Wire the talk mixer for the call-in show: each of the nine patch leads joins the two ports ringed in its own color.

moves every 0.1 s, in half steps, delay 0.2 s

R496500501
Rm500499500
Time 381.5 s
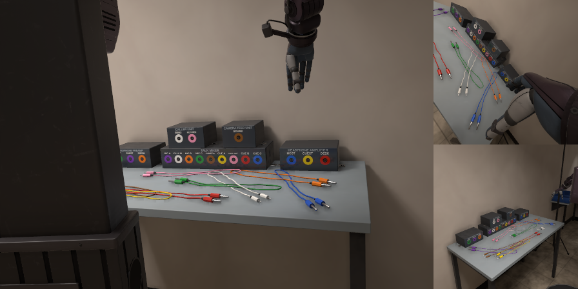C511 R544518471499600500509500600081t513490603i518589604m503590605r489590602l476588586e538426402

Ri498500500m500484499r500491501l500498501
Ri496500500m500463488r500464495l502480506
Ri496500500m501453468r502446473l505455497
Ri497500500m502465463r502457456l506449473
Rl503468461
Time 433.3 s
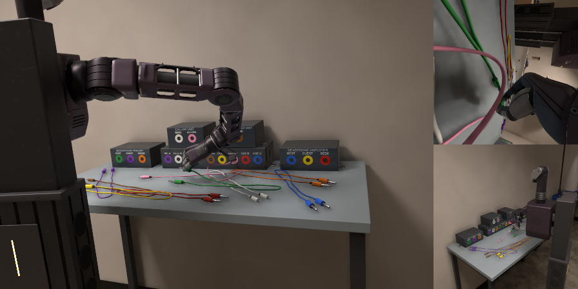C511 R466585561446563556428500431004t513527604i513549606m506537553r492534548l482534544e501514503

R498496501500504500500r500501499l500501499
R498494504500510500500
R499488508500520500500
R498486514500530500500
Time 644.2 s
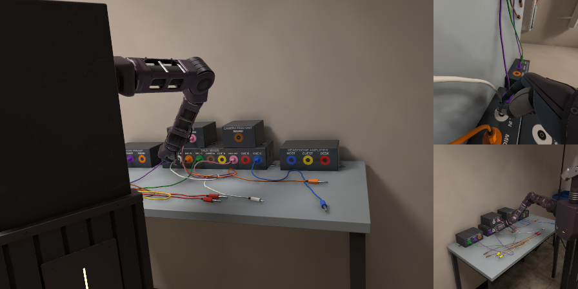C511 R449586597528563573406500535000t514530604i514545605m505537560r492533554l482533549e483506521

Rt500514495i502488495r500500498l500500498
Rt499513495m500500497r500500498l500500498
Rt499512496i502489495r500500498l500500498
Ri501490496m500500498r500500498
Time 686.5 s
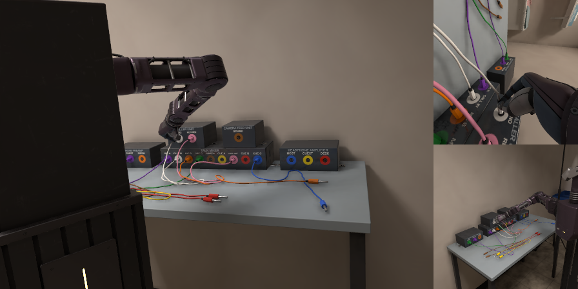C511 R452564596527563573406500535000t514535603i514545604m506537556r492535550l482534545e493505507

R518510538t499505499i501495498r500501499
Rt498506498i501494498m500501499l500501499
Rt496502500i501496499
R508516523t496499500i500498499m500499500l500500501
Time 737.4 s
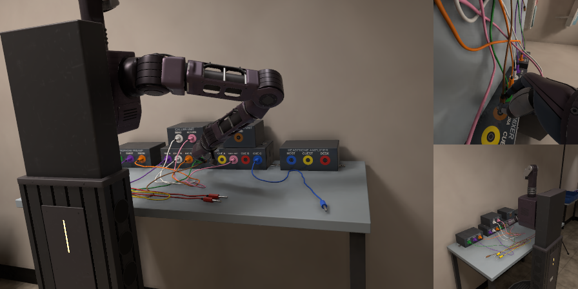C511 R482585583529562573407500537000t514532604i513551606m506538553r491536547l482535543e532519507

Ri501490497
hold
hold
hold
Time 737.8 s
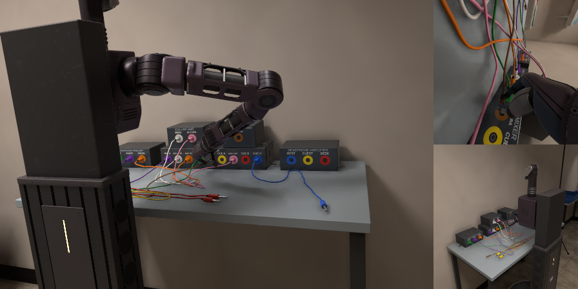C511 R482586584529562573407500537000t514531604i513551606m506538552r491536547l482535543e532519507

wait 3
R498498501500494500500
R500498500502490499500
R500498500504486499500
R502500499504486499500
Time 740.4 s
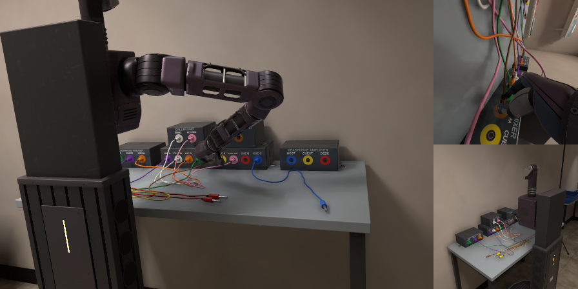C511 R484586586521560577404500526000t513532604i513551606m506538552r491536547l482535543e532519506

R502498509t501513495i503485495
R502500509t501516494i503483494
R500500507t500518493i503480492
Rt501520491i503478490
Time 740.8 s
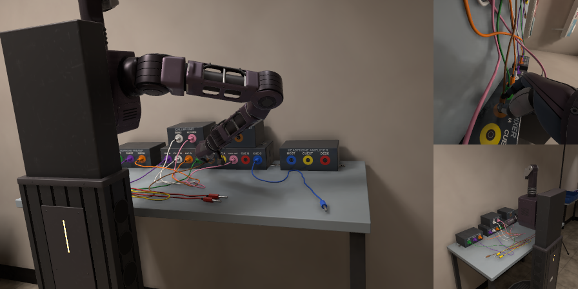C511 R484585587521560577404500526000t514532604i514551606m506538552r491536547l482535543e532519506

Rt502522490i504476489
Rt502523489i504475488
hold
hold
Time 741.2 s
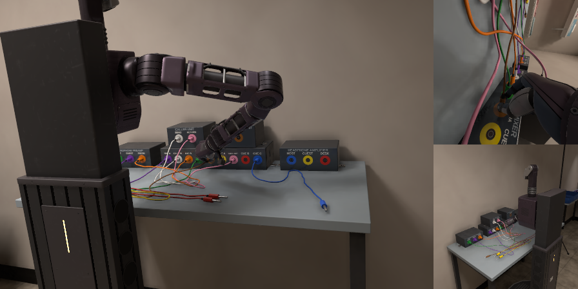C511 R484586588521560577404500526000t513533604i513551606m506538552r491536547l482535543e532519507

Rt501512495i502487495
R498500501t500499500i499500500
R497500500t500498500i499502500
R496498498t500496500i499504500
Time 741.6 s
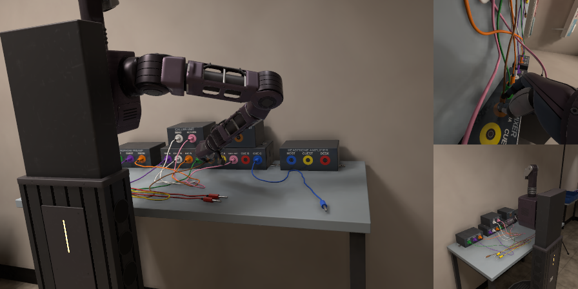C511 R484586588521560577404500526001t514531604i513552606m506538552r491536547l482535543e532520507

R495500496497502500500t500494500i500504499m500500502r500500501l500500501
R492500493497504500500t499493500m500499506r500497503l501498502
R490500490497508500500t499495501i500501500m500499504r500498505l500498504
R489502486496510501500i500499500m500500505r500499503l500499503
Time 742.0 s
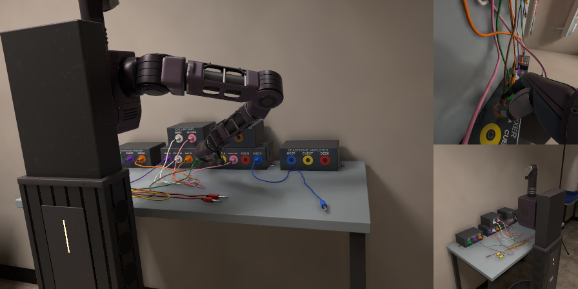C511 R483586587523561576404500528009t513525604i513556605m506537556r491534549l482534544e532519507

R489502486496510501500r500500502l500500502
R490502487496510501500m500501503r500500502l500501503
Rm500500502
Rr500500502l500500501
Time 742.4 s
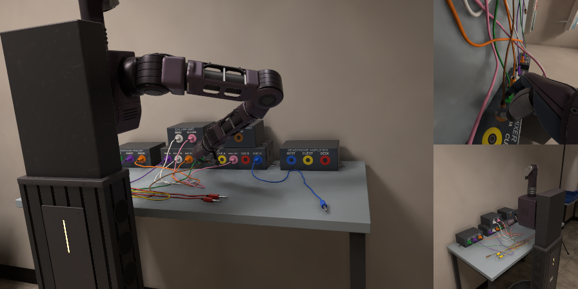C511 R482586584527563573406500534010t512523605i513555605m506537559r491534552l482533547e532519508

Rm499500502r500500502l501500501
hold
Rr500500502
Rm500500501r500500501l500499501
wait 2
R497498500
R494494499503500500500
hold
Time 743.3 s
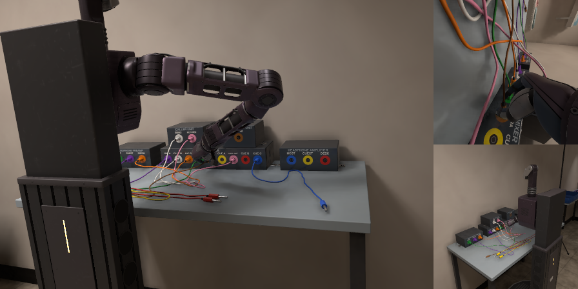C511 R482586584528563572406501535010t512523605i513555605m505537562r492534555l482533550e532518508

hold
hold
Rt500506500i500496500
hold
Rt500506500i500495500
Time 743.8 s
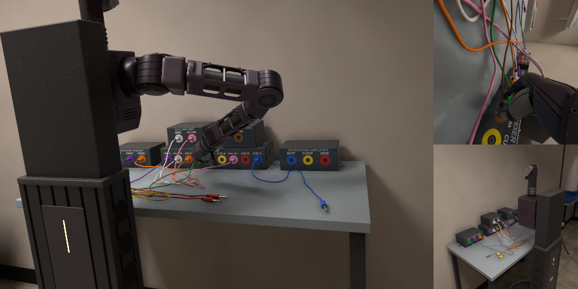C511 R481586584527563573406500535009t512524605i513555605m505537562r492534555l482533550e532519507

Rt500504500i500495500
Rt500503499i500498499
Rt501510497i502492497m500500499r500500499l500500499
R498498501t501516494i502486495m500500497r500500497l501500498
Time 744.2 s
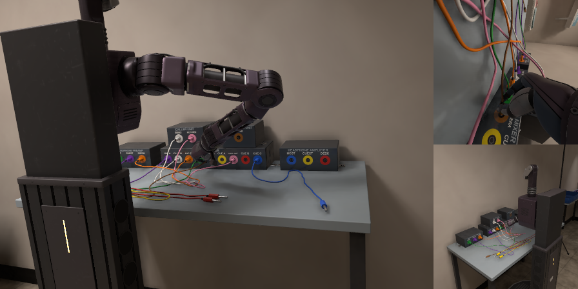C511 R481586584527563573406500535000t513531604i514548605m505537562r492534555l482533550e532519507

R499500506t501511496i502490497
R502500509t501511496m500500497l501501498
R504500509t501512496i502489496m500500497r500500498l501500498
R507500512t501514495i502487495r500500498
Rt500516494i502485494m500500497r500500498l500500498
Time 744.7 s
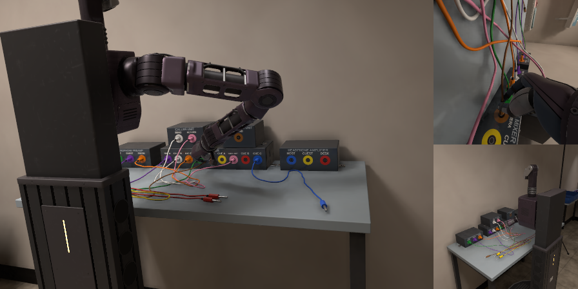C511 R482586584527563573406500535000t514533604i514548605m505537559r492534553l482533548e532519508

Rt500517493i502483493r500500498l500500498
Ri502483492m500500498r500500498
Ri501483492m500500498r500500498l500500498
Rt499515494i499485493m500500498r500501498
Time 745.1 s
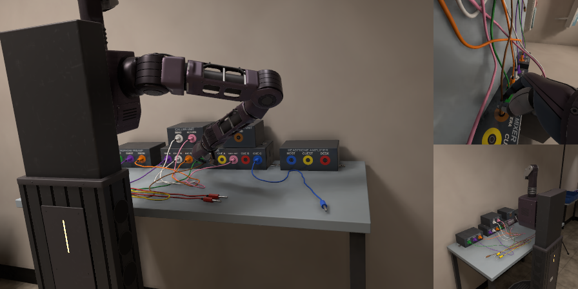C511 R482586585527563573406500535000t515534604i517548605m505537556r492533550l482533545e532519508

Rt500514494i503486494l500501499
Rm500501498l500501499
R504502509r500501499
R506502511
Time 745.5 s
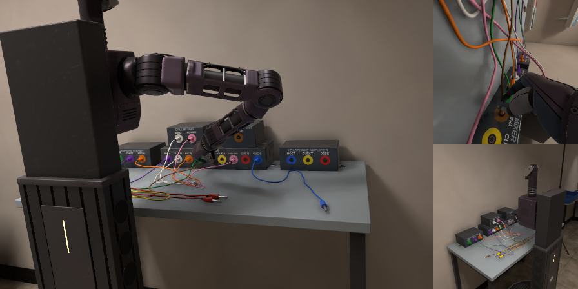C511 R482586585527563573406500535000t515534604i514548605m505537554r492534548l482534544e532519508

R508502514t500516493i501483493l500501499
R510502520t500518493i501482492r499501499
R512502526t499518492i501481491
R516502531
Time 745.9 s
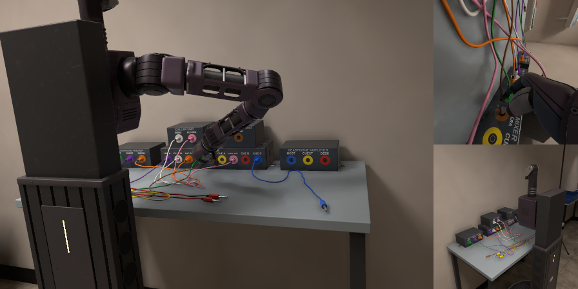C511 R482586585527563573406499535000t516534604i515548605m505538552r492535547l482535543e532519508

R517502532t499516493i503484493m500500501r500501501l500500501
R511502524t498506497i500494498m500500503r500500501
R509502521t497494500i499505500m500499506r500499505l501498504
R507502515t497490501i498509501m500497508r500498507l501498506
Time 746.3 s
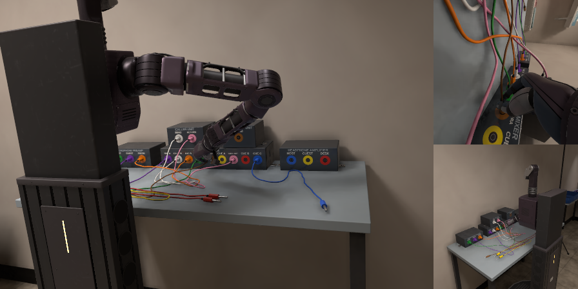C511 R483586586526563573406499534000t516533604i515547604m505538553r491536547l481535543e532519509

R503500508t496489501i498511502m500499504
R496500498t496491500i497509501m500500502r500499504
R489498486t499497500i499502500m500500502r500500502l500500502
R491498484i500499500m500500502
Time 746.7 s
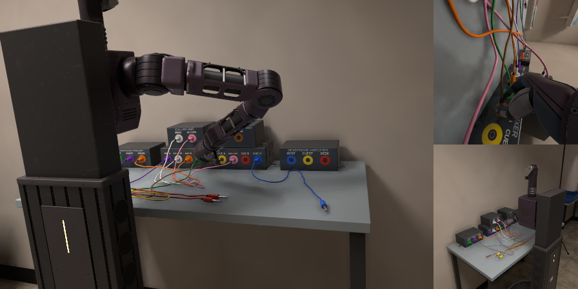C511 R484586587527563573406500535010t513523605i513556606m505536560r491534554l482533549e532519509

R493498490t500502500m500500502
hold
Rt500501500
hold
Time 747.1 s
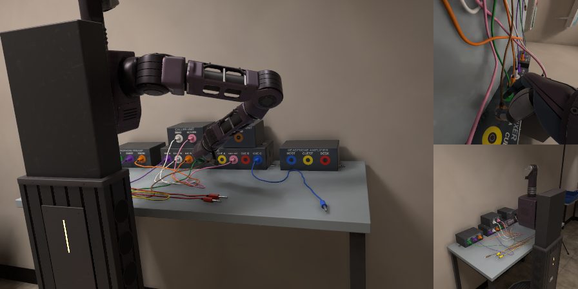C511 R482586585528562573406500535012t512522604i513557606m505536562r491534555l482533550e532519508

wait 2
R497492492t500497500i500502500
R492482486
R484464479500496500500t500498500e507470490
R475446477500492500500e507462487
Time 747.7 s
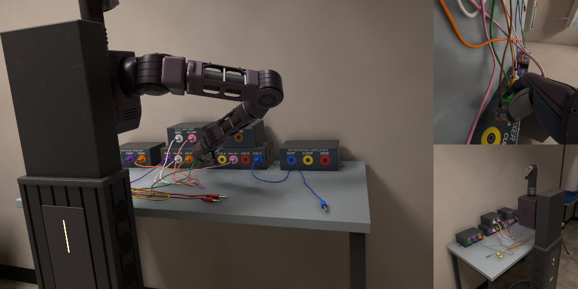C511 R482584584527563573406500535014t512521604i513558606m505536562r491534555l482533550e532518507

R465428481500484500500
R454420490500476500500
R445420497500470500500e505452506
R434426500500466500500e499456526
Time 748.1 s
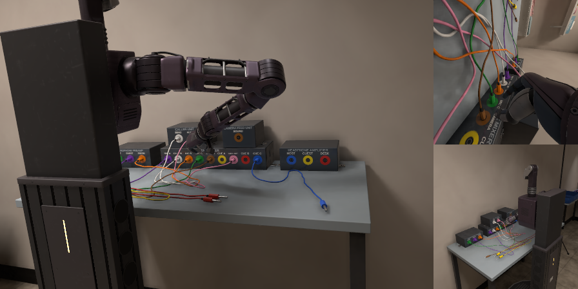C511 R475571580520562576403500525015t512520604i513559606m505536562r491534555l482533550e533509505

R420448504500466500500
R407472503500466500500
R398490505498466501500
R394496503498466501500
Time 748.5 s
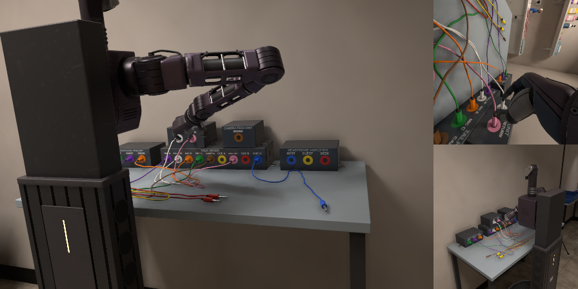C511 R459560580501562578400500502015t512520604i513559606m505536562r491534555l482533550e532502515

R391500503500466500500
R392500504500468500500
R394500500500468500500
R395498495500466500500
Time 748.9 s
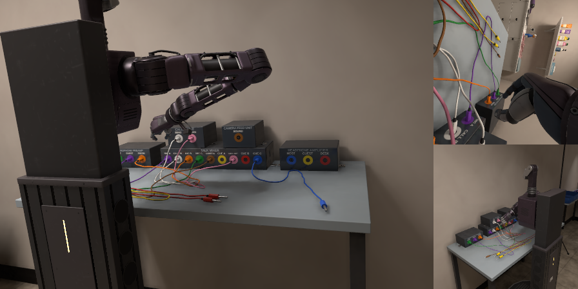C511 R437559581483563576402500478015t512520604i513559606m505536562r491534555l482533550e524502537

R399500479500466500500
R405500465500466500500
R408500449500466500500
R409498444500466500500
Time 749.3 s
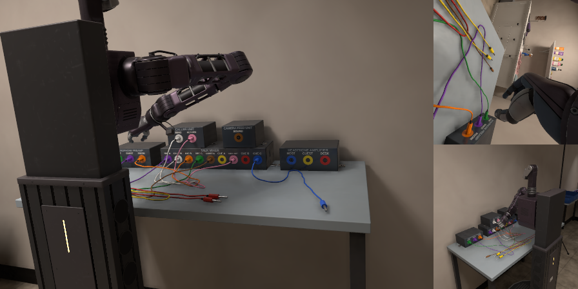C511 R413559576464563569412500453015t512520604i513559606m505536562r491534555l482533550e511502555

R408498439500466500500
R409502441500466500500
R415508444500466500500
R420518448500466500500
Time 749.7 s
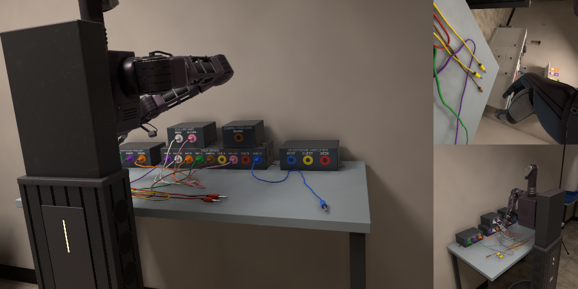C511 R397559565450563560423500436015t512520604i513559606m505536562r491534555l482533550e495503567

R432540454498468501500
R445564464498468501500
R455580471500468500500
R463580478500470500500
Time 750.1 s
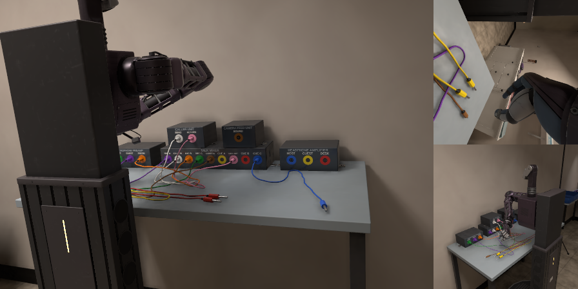C511 R382567555438563546440500420015t512520604i513559606m505536562r491534555l482533550e479509574

R472564483500478500500
R481542489500486500500
R492520493
R498506497
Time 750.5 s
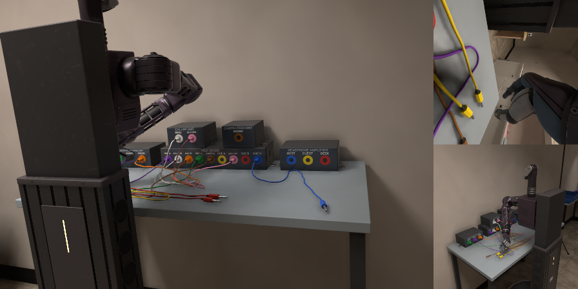C511 R376580551431563535454500411015t512520604i513559606m505536562r491534555l482533550e470518575

hold
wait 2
R497510500
R496522501
R492538503
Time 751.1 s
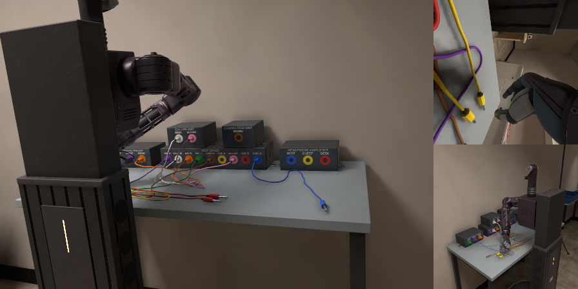C511 R376581551431563535455500411015t512520604i513559606m505536562r491534555l482533550e470519574

R492546506500502500500
R492544503
R496536501
R499524498
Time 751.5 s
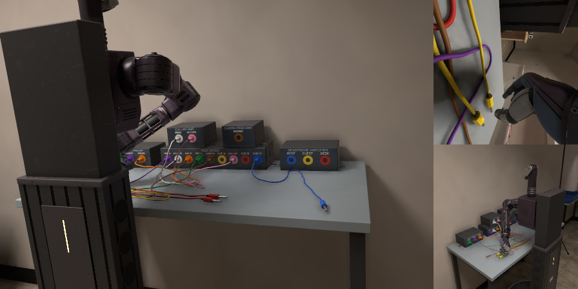C511 R374589552431563535454500411015t512520604i513559606m505536562r491534555l482533550e468526573

R500514500
R500506500
hold
hold
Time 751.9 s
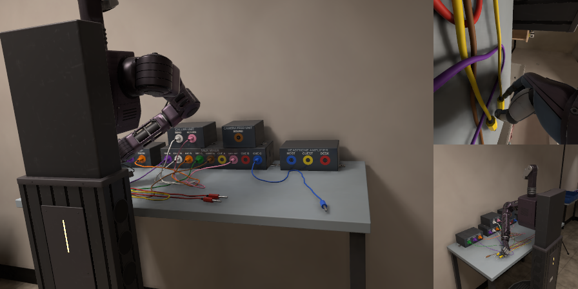C511 R374594552431563535454500411015t512520604i513559606m505536562r491534555l482533550e468529572

Rt500506500i500494500
hold
Ri500494500
Rt500505500i500494500
Rt500504500
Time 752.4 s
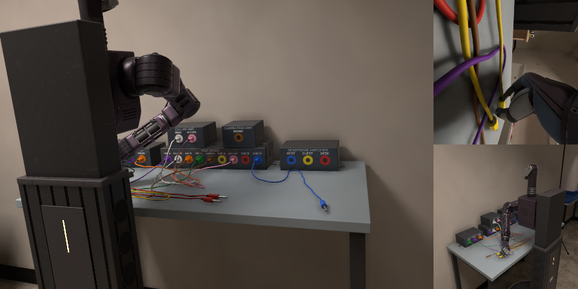C511 R374594552431563535454500411008t512525605i513554606m505536562r491534555l482533550e468529572

Ri500497499
Rt501508497i502489496m500500499r500500499l501500499
Rt502516494i503482493m500500497r500500497l501500498
Rt503521492i504479491
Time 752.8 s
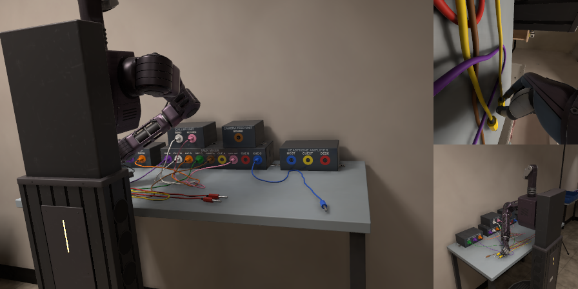C511 R374594552431563535454500411004t512527605i513551606m505536562r491534555l482533550e468529572

R499494498t503522491i504478490m500500497l501500498
R499482498t503524490i505477489m500500497r500500498l500500498
R498466501r500500498
R499462498m500500497r500500498l500500498e503474508
